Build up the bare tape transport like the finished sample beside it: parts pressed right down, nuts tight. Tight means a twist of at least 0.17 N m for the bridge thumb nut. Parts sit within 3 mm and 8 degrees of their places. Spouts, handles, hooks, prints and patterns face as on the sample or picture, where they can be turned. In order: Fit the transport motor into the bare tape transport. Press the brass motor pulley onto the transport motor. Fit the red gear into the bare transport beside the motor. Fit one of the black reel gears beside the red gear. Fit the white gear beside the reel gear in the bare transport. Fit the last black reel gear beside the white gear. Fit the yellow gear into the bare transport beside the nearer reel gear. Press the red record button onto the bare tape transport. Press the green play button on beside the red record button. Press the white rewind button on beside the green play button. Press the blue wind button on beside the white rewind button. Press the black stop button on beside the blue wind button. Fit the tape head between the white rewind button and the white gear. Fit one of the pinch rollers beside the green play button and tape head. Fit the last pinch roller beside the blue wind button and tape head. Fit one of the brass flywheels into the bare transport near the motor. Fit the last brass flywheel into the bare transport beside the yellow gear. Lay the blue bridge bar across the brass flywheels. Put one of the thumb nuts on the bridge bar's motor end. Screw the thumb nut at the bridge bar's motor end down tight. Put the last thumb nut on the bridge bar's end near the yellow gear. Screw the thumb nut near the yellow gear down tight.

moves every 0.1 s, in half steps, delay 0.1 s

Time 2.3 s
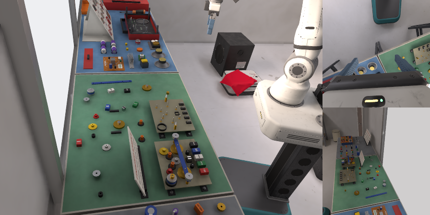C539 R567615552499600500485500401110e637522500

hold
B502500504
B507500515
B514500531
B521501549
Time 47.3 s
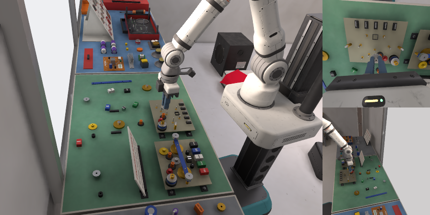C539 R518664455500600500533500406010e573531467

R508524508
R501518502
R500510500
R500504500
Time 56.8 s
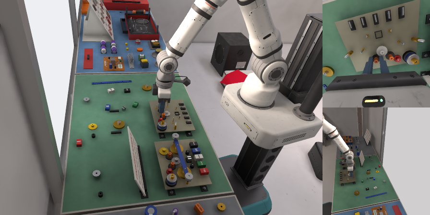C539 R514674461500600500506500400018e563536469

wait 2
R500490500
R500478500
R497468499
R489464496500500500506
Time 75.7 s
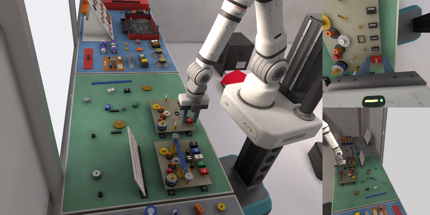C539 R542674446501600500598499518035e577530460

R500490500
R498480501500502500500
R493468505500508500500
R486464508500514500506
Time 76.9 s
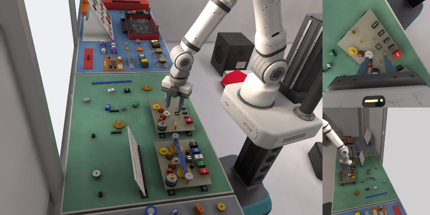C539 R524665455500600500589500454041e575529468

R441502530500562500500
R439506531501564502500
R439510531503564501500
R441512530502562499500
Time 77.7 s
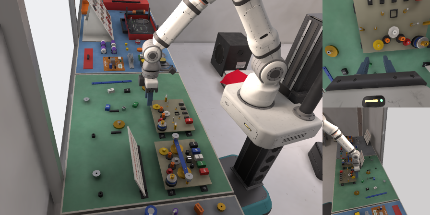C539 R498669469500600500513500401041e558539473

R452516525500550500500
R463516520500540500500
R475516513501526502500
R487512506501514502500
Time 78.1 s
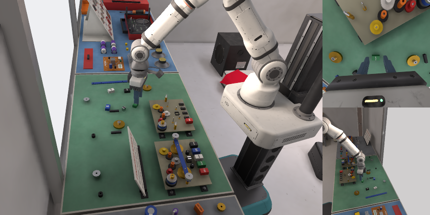C539 R487672474500600499475500403041e551545476

R495508502
R499506503500502500500
hold
R502500499
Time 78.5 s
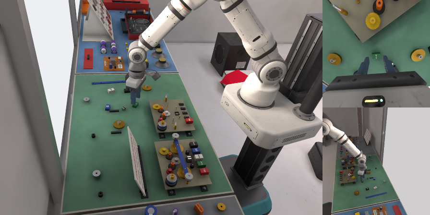C539 R486675475500600500468500405041e549547477

hold
hold
R500506500
R500512500
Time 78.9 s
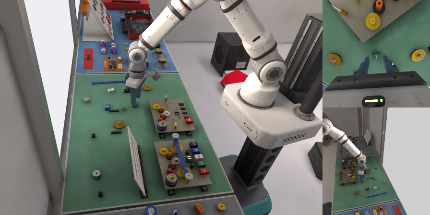C539 R486675475500600500468500405041e549547476

R502518499
R502520499
R502520499
R499518498
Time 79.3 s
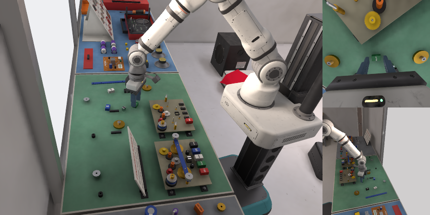C539 R486678475500600500468500405041e547549476

R499512498
R500506500
hold
hold
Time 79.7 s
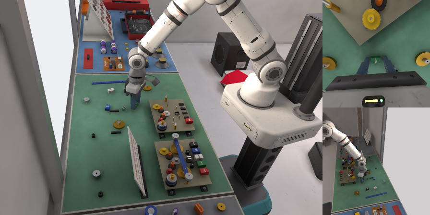C539 R486681475500600500468500405041e546550476

R500500500500500500460
hold
hold
hold
hold
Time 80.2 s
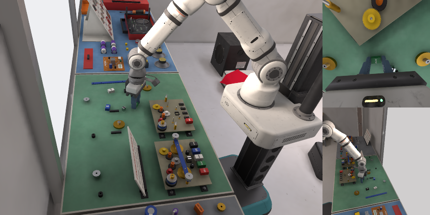C539 R486681475500600500468500405028e545551476

hold
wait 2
R504490498500496500500
R507476497500492500500
R516462493500482500500
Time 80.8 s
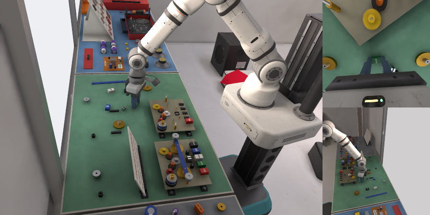C539 R486681475500600500469500405027e546550476

R530452489500468500500
R543448483500454500500
R552452479499444498500
R558466477499438498500
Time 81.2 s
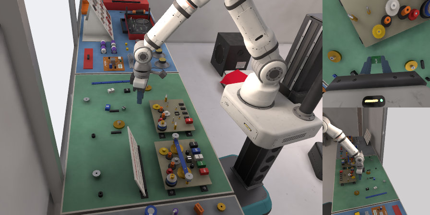C539 R492671472499600500492500400027e554542475

R559480476500436500500
R559492476500434500500
R560498478499434498500
R559500476499434498500
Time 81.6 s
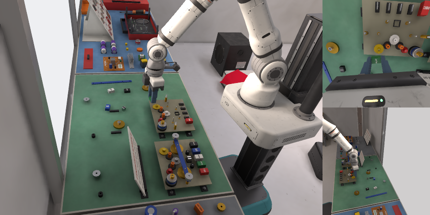C539 R505666467499600500539500408027e564535473

R558498477500436500500
R559500476500436500500
R559500476499434498500
R559500476499434498500
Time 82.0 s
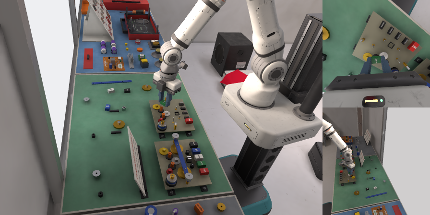C539 R518666462500600500578500437027e571531471

R560500478497436499500
R558500479498436501500
R556500478500438500500
R550504480499444498500
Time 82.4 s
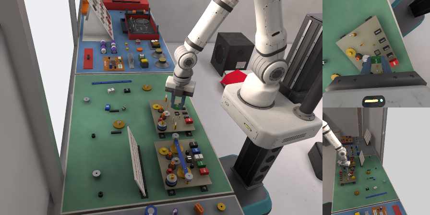C539 R531666457500600500598500482027e578528469

R541510484499454498500
R527514488500470500500
R516516493500484500500
R507514497500492500500
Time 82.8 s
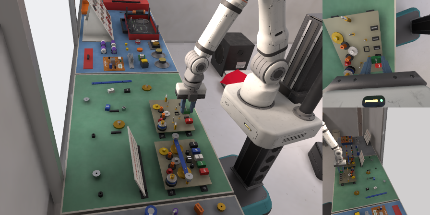C539 R540668454500600500599500516027e582527466

R500508500
R500504500
hold
hold
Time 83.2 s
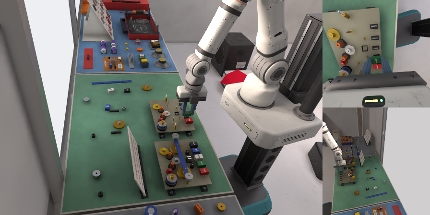C539 R541670453500600500598500520027e580527466

hold
R500500500
R500504500500502500500
R500506500
R500508500500502500500
R501508502
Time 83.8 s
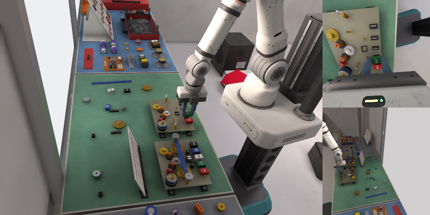C539 R541671453500600500598500519027e579528465

R501508502
R500508500
R500508500
R500506500
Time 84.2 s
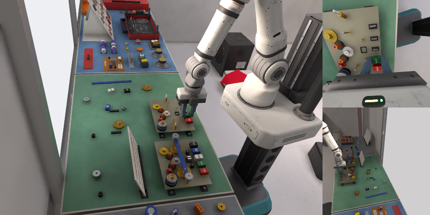C539 R541672454500600500598500518027e577529465

hold
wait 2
R500508500
R500514500
R500518500
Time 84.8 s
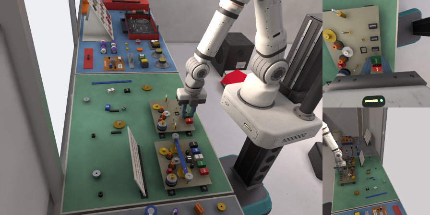C539 R541673453500600500598500518027e577529465

R500522500
R499522498
R499520498
R499514498
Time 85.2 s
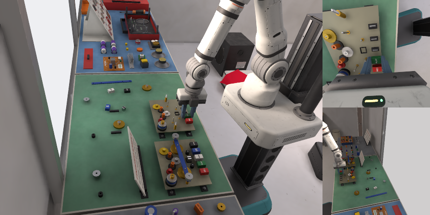C539 R541673454499600500598501518027e576529464

R499508498
R499504498
R499502498499500498510
R499500498499500498508
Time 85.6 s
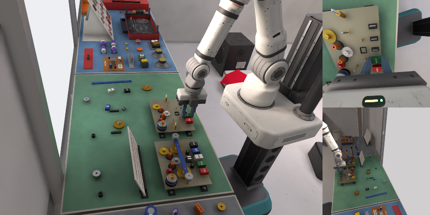C539 R541673454500600500598500518027e577529465

hold
R500500500
hold
hold
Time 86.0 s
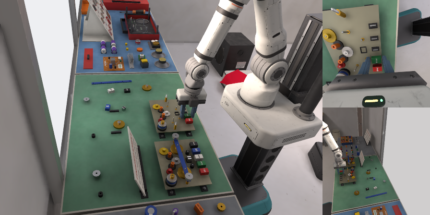C539 R541673453500600500598500518035e576529465

hold
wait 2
R500490500
R499478503
R492466506500498500500
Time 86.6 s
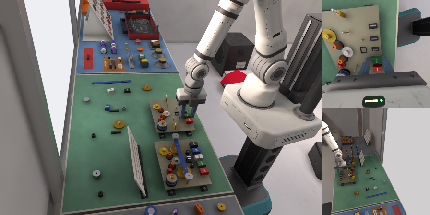C539 R541673453500600500598500518035e577529465

R481460511500498500506
R463464520500496500500
R446474530500494500500
R427486538500490500500
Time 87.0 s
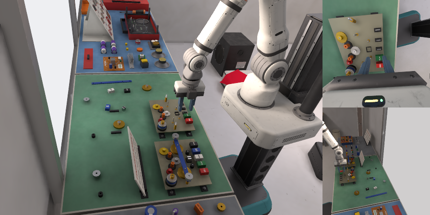C539 R536665456500600500598500520039e582526468

R414496544500490500500
R409500546500490500500
R409500546500488500500
R410502548501488502500
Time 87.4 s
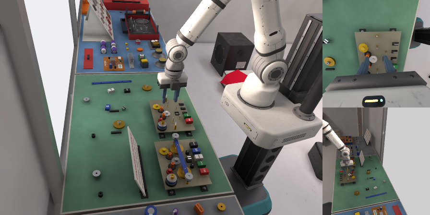C539 R519663465501600500596500527041e574530472

R410504548501490502500
R408506549500490500500
R407508547500490500500
R409512546501488502500
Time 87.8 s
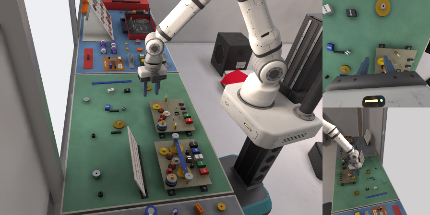C539 R499664475501600500594500535041e562537477

R410516548501488502500
R410518548501490502500
R407520547501490502500
R411518546500490500500
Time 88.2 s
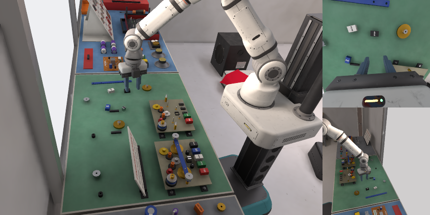C539 R479667486501600500590500543041e549547482

R416518543500490500500
R429518538501492502500
R447518530501492502500
R467514519
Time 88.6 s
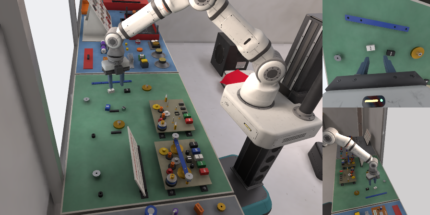C539 R461671495501600500587499550041e537561487

R481512511
R491508504
R498504501
R500502500
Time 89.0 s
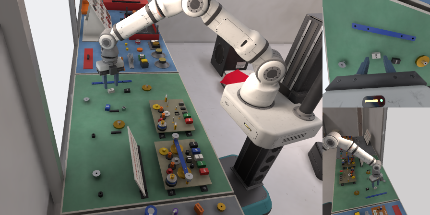C539 R455674498501600500586500551041e534566488

hold
hold
R500500500500498500500
hold
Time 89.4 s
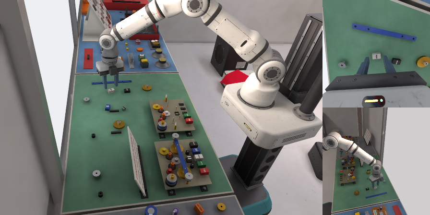C539 R455674498500600500586500552041e534566488

hold
R503506501
R503512501
R500518500
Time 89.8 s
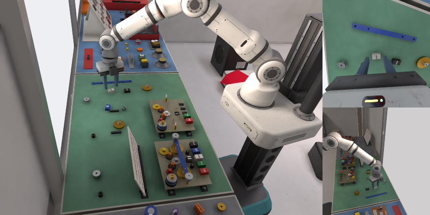C539 R456675498500600500585500552041e534567488

R500520500
R502520499
R503518501
R500512500
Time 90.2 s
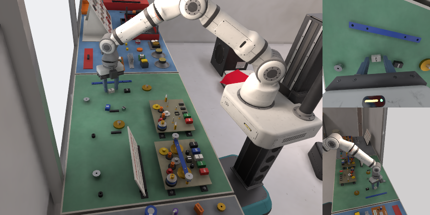C539 R456680498500600500585500552041e533569488

R500508500
hold
hold
R500500500500500500460
hold
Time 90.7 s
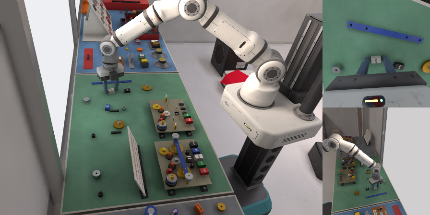C539 R456681498500600500585500552041e532570488

hold
hold
hold
hold
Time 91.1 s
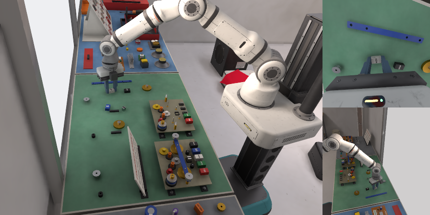C539 R456681498500600500585500552027e532570488

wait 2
R502488499500502500500
R505476498500506500500
R515460494500518500500
R526448489500530500500
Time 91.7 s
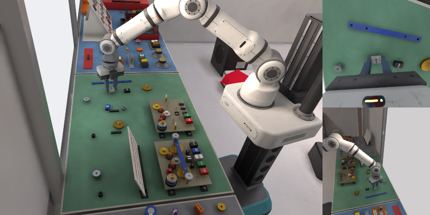C539 R456680498500600500586500551027e533568488

R537442484500542500500
R546444480500554500500
R551454478500562500500
R553468477500564500500
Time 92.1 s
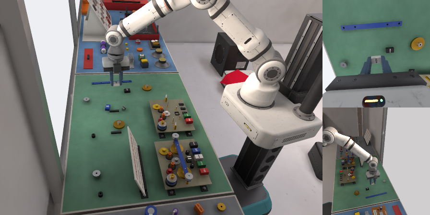C539 R463667494500600500598500522027e541557486

R555484476501564497500
R554494474501564497500
R552498475500564500500
R553500477500564500500
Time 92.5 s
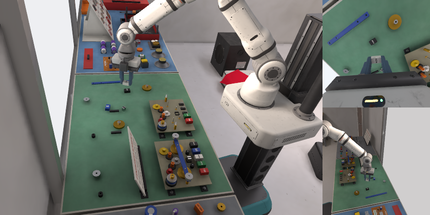C539 R475663489500600500596500474027e549547483

R555500476500566500500
R555500476500566500500
R553498477500564500500
R553498477499564498500
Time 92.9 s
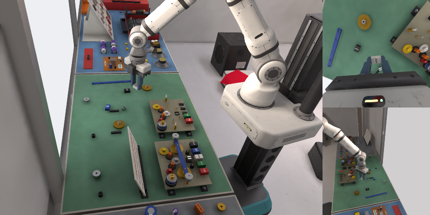C539 R487663484500600500572500431027e556541481

R555500476499566498500
R555500476502566499500
R553500477502564499500
R552500475500564500500
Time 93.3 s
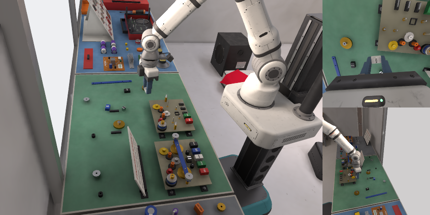C539 R499663479500600500531500405027e563536478

R553500477500566500500
R555498476500566500500
R555500476500564500500
R553500477500564500500
